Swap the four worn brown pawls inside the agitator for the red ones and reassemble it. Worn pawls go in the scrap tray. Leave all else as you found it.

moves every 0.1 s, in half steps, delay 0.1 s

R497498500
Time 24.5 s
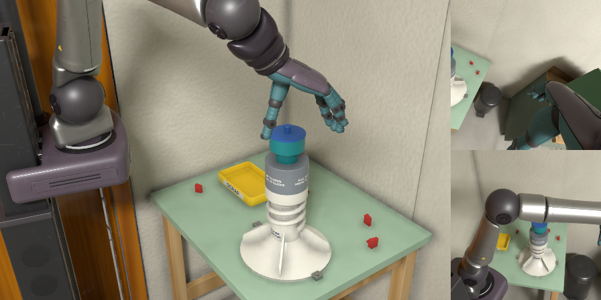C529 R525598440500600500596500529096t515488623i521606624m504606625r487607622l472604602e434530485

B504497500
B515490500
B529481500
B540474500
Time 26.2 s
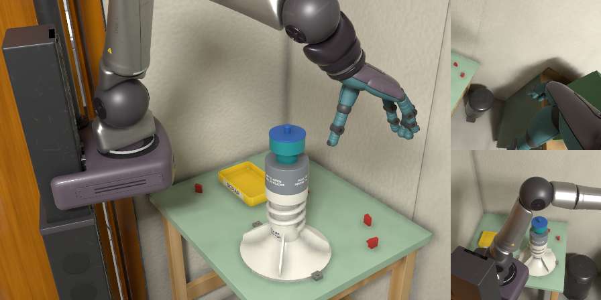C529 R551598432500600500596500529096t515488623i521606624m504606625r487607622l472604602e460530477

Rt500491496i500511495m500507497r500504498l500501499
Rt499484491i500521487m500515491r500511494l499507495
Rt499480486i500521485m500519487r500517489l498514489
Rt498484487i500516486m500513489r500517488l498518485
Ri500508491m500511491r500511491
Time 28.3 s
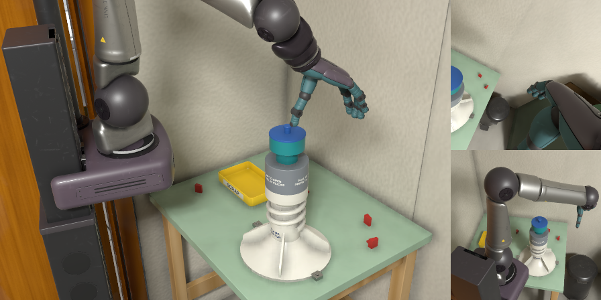C529 R540612481499600499592501538096t515491623i521604624m504607624r487611620l472608600e442523500

R462544652503480500500i500509497m500505499
R461542650503480500500
R462540645503480500500
R463536634501482498500
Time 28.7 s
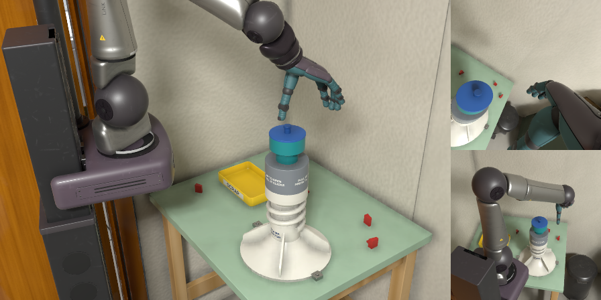C529 R535618502499600499588501547096t515486622i521608622m504610623r487611620l472608600e438523503

R468532617501486498500
R476528591501490498500
R482526566
R488518541
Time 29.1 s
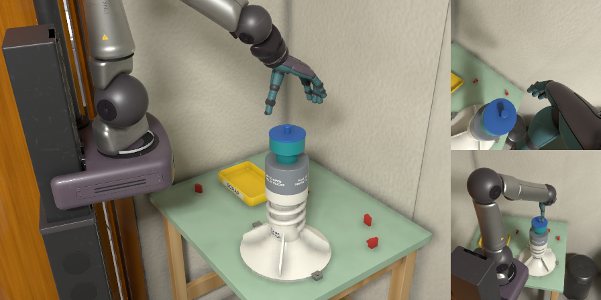C529 R530624522500600499584500554096t515483621i521610622m504610623r487611620l472608600e436523504

hold
hold
hold
hold
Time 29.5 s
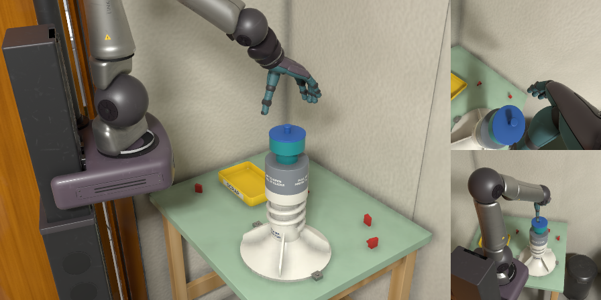C529 R529626527500600500583500555096t515483621i521610622m504610623r487611620l472608600e436523504

hold
hold
hold
R498498496
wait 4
R498502499
R498514499e500514500
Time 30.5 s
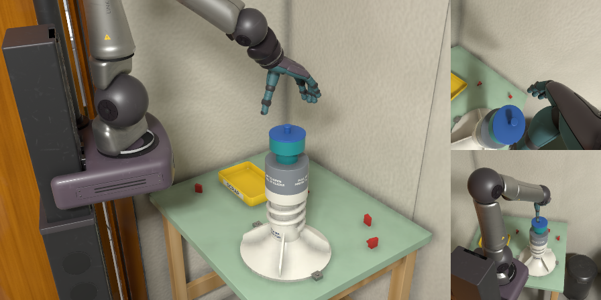C529 R529626527500600500583500555096t515483621i521610622m504610623r487611620l472608600e436523504

R498530499e500530500
R500550500e504546498
R500564500e508554496
R500566497e508558496
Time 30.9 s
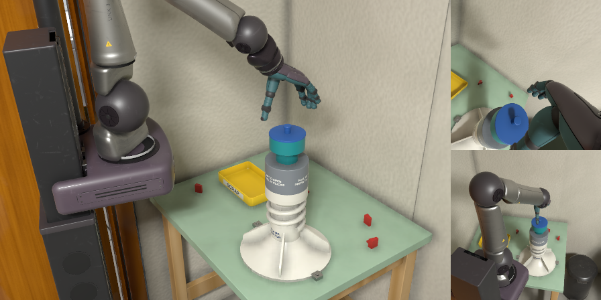C529 R529631527500600500583500555096t515483621i521610622m504610623r487611620l472608600e437526504

R500562497e504558498
R500558497e500558500
R498556499e500558500
R498548499e493558503
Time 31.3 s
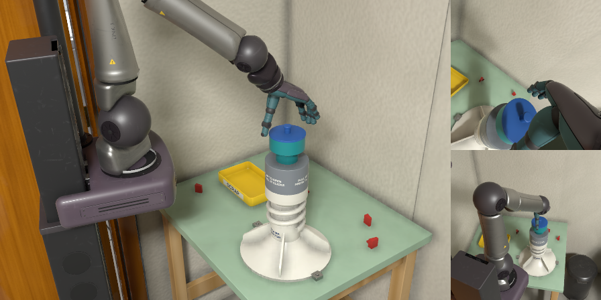C529 R529641527500600500583500555096t515483621i521610622m504610623r487611620l472608600e438535503

R498534499e489548505
hold
hold
hold
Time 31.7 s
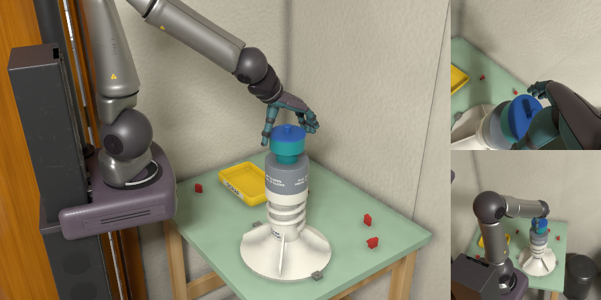C529 R529647527500600500583500555096t515483621i521610622m504610623r487611620l472608600e436543504

hold
R501502498t500508503i500497502m500495502r500494502l500496503
R502504497
R502506497i500496502l500496503
Rt500504501i500495502m500496501r500494501l500496502
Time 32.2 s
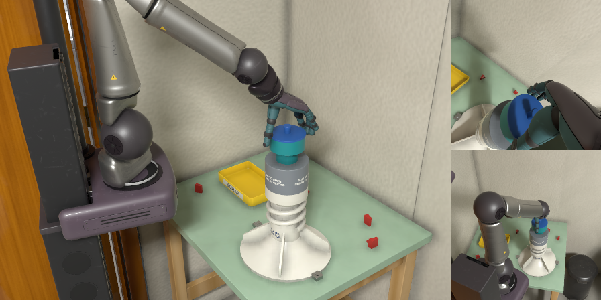C529 R529647527500600500583500555096t515489624i521607623m504606625r488606621l472605602e437543504

R500504497t500506500m500494500r500495500l500497502
Rt500501500r500495500
Ri500496501m500495500r500496500l500501500
Ri500494500m500495500r500495500l500497501
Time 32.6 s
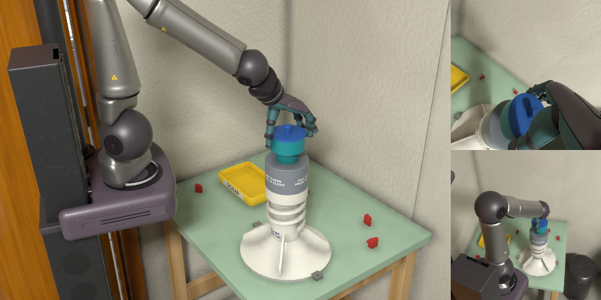C529 R529648526500600500583500555093t515494624i521603625m504600625r488600622l472602604e437543503

R498500499i500494500m500495500r500495500l501496502
Ri500496500m500495500r500495500l500495502
Ri500495500m500495500r500495500l500495502
Ri500495500m500499500r500495500l500495502
